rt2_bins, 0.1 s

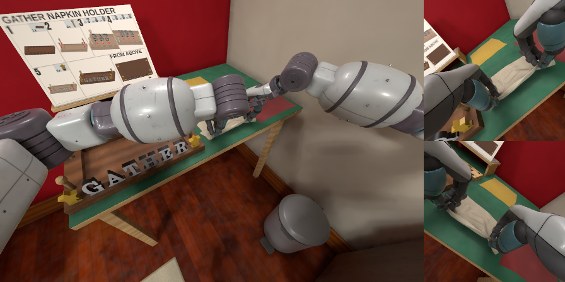R 721 -293 40, -1 0 -100, 91 42 -1, 0, tips 25 52 153, 29 70 153, 7 61 154. L 667 -132 38, 0 0 -100, -99 -16 0, 0, tips 22 -55 153, 31 -72 155, 6 -65 152. Base. Camera 256 -18 459, 65 -15 -75, -23 -97 0

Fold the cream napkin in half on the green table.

0 127 127 126 128 128 128 255 128 128 128 128 128 128 128 128 128 126 128 126 128 128 128 254 128 128 128 128 128 128 128 128 128 128 128 128
